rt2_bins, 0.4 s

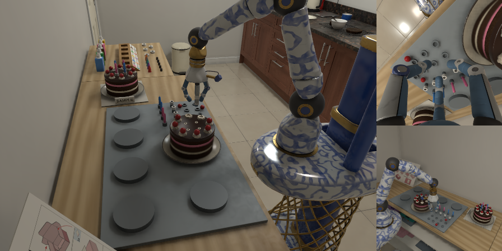R 380 -256 112, 0 1 -100, 93 36 1, 37, tips 0 -26 147, 23 13 146, -23 13 146. Base. Camera 631 716 645, -19 -82 -55, -98 21 2

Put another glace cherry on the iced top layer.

0 94 77 100 128 128 116 189 128 128 128 128 128 128 128 128 128 128 128 128
